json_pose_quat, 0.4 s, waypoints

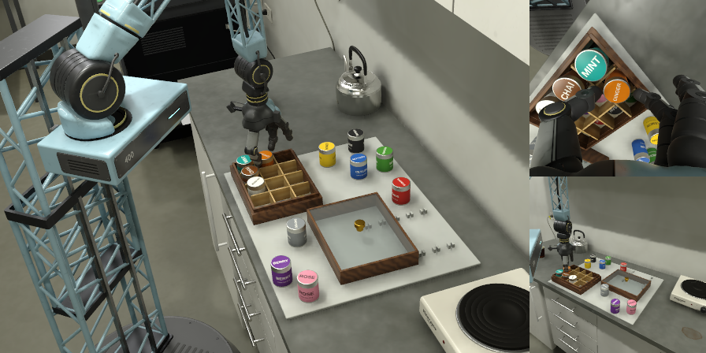R 272 421 91, -1 5 -100, 10 99 5, 55, tips 0 -40 176, 30 99 174, 0 38 178, -30 99 175. Base. Camera 1079 -1110 1204, -39 72 -57, 91 41 -10
{"arm": {"position": [0.272, 0.421, 0.091], "rotation": [0.007, -0.048, -0.999, -0.024], "gripper": 0.055, "thumb": [0.000, -0.040, 0.176], "index": [0.030, 0.099, 0.174], "middle": [0.000, 0.038, 0.178], "ring": [-0.030, 0.099, 0.175]}, "base": [0.000, 0.000, 0.000]}

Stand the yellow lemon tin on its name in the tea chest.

{"arm": {"position": [0.310, 0.447, 0.119], "rotation": [0.010, -0.048, -0.999, -0.020], "gripper": 0.067, "thumb": [0.000, -0.047, 0.176], "index": [0.030, 0.124, 0.157], "middle": [0.000, 0.045, 0.177], "ring": [-0.030, 0.124, 0.158]}}
